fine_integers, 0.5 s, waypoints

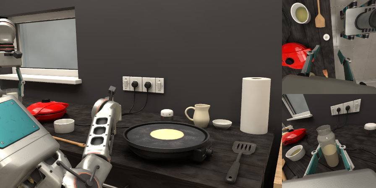R 657 -253 89, 79 56 -26, 58 -82 0, 48. L 461 121 179, 0 0 -100, -95 31 0, 75. Camera -219 -922 355, 85 50 -16, 50 -86 -1
65683,-25317,8898,-21294,-6723,-16389,4849,46058,12124,17913,-18476,25386,9,7489

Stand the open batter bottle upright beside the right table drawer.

65679,-25313,8385,-21300,-6729,-16405,8874,46042,12119,17908,-18489,25381,22,7488
